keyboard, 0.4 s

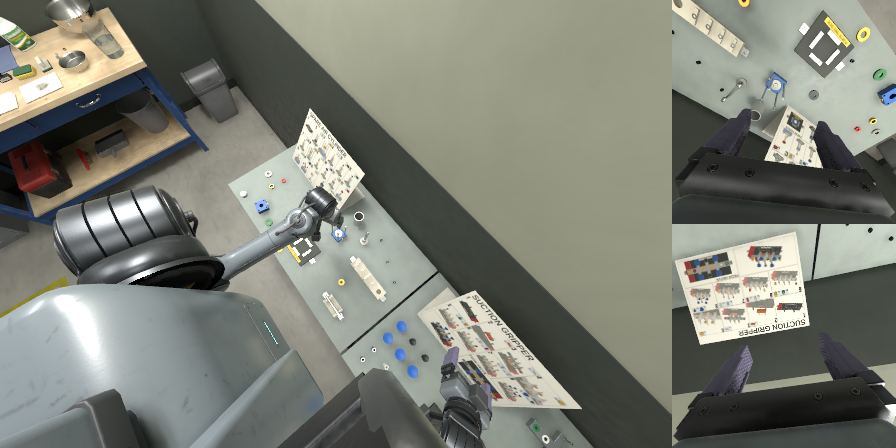R 342 671 -173, 57 71 42, -60 0 80, 94. L -30 774 281, 6 99 13, -90 0 44, 88. Base. Head 53 71. Camera 1071, 0 95 32, 100 0 0

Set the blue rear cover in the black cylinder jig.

L> d37 f32 w20 k7 q16 j2
